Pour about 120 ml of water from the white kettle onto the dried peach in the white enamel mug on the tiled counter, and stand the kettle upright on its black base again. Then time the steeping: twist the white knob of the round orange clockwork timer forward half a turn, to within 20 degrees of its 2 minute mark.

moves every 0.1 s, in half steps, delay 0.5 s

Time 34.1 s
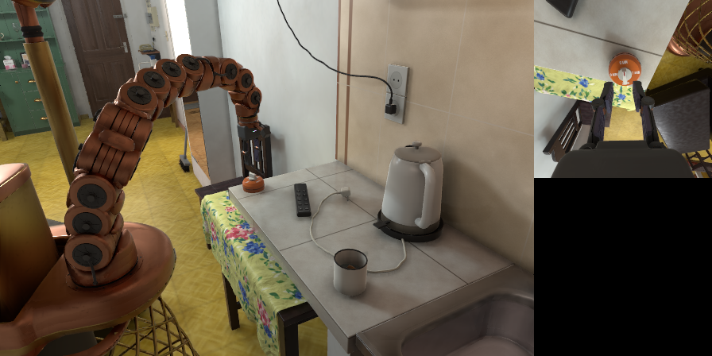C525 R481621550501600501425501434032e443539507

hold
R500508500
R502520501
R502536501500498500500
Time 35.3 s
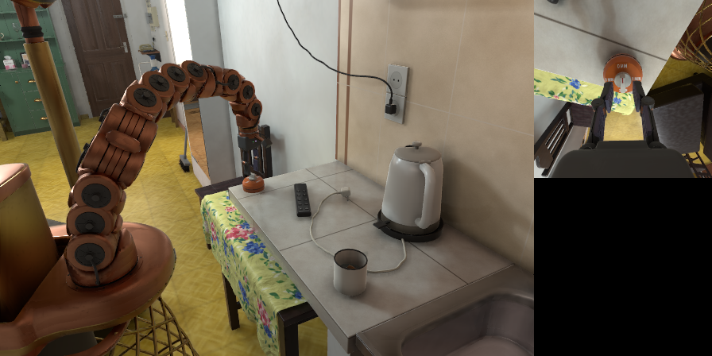C525 R480632550500600500428500430032e443544510

hold
hold
hold
hold
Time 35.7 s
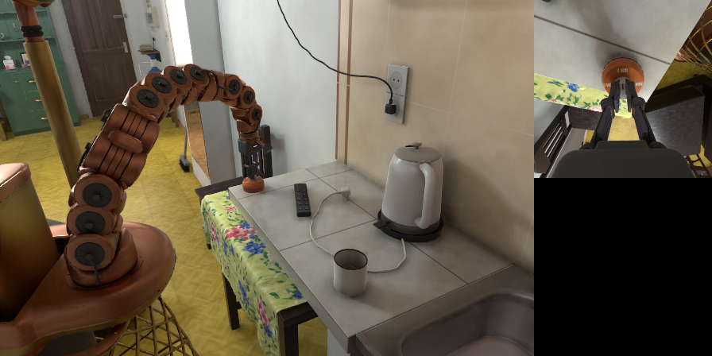C525 R480635550500600500429500430009e444547511

R501498498
hold
hold
hold
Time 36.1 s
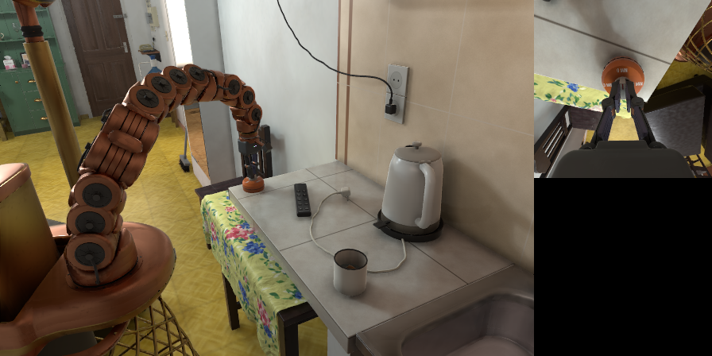C525 R480635550500600500429500430008e444546511

R501508498
R501514498500506500500
R500516500500524500500
R500516500500544500500
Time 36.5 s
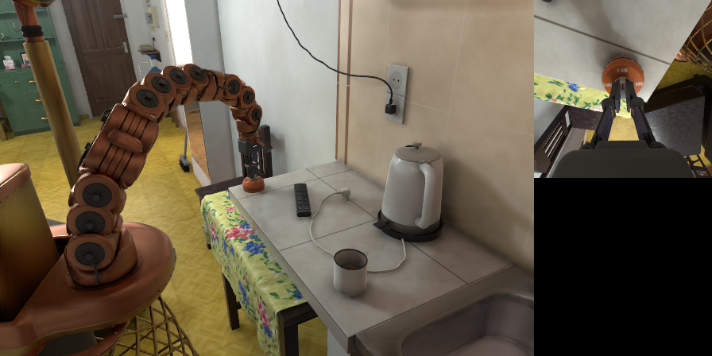C525 R480635550500600500429500430008e444546511

R500516500500570500500
R500516500500590500500
R500516500500600500500
R500516500500602500500
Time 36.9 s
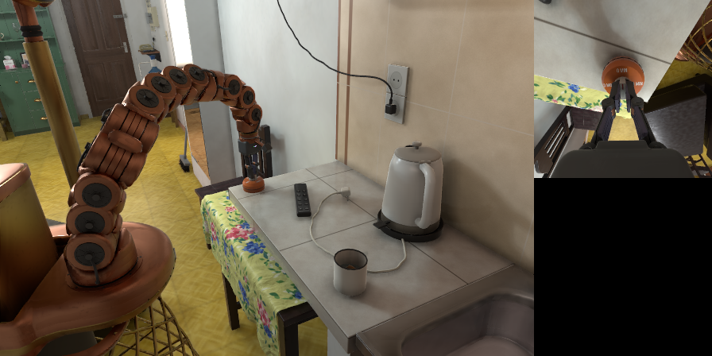C525 R480635550501600500426500432008e444547511

R500516500500602500500
R500516500500602500500
R500516500500604500500
R500516500500604500500
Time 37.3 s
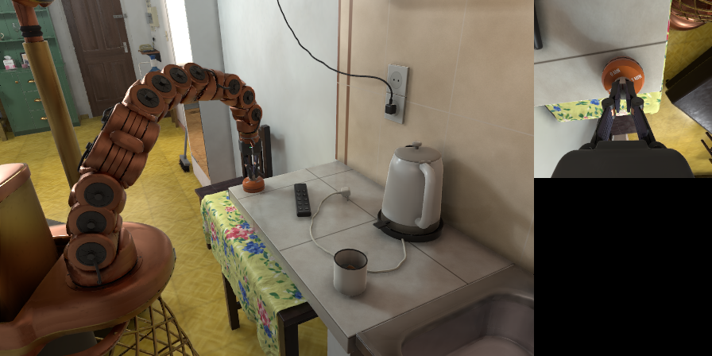C525 R480635550500600500402500478008e444546511

R500516500500604500500
R501516498500602500500
R499516497500602500500
R499516497500604500500
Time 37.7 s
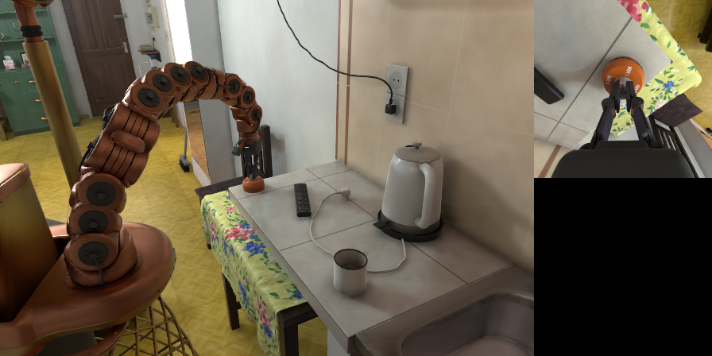C525 R480635550500600500413500549008e444545512

R499516497500604500500
R499516497500602500500
R499516497500602500500
R499516497500600500500
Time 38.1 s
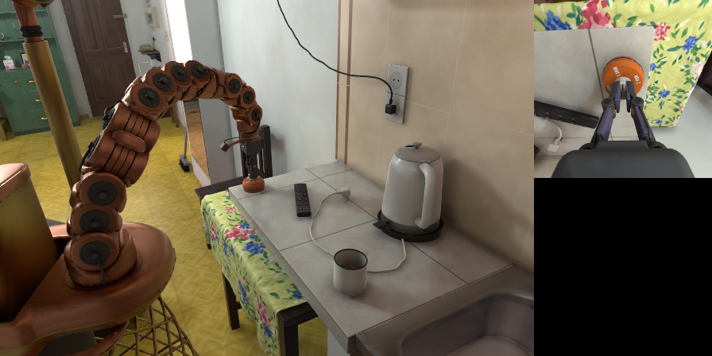C525 R480635550500600500467500594008e444544512

R499516497500584500500
R499516497500562500500
R499516497500534500500
hold
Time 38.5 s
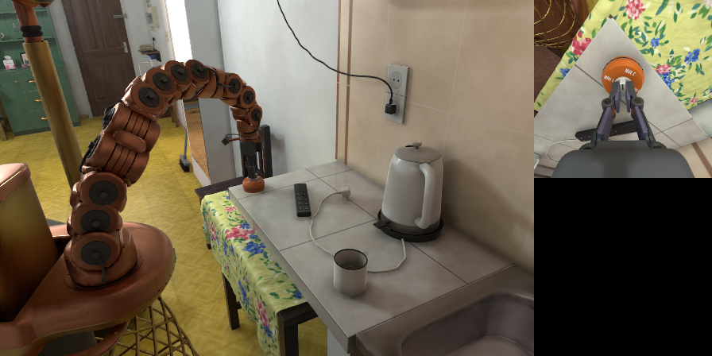C525 R480635550500600500538500592008e444543513

hold
hold
R499506497
R499500497499502502522
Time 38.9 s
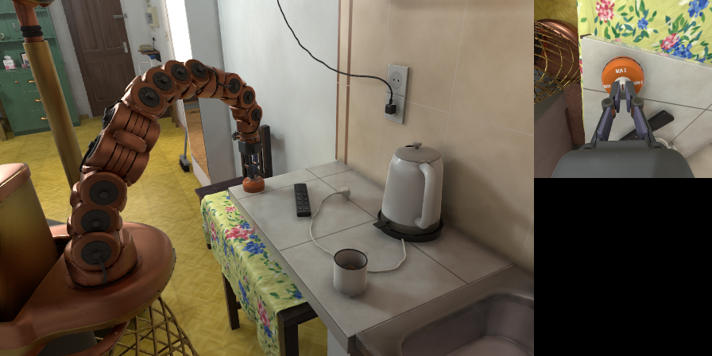C525 R480635550501600500580500560008e444543513

R499498497
hold
hold
R500500500
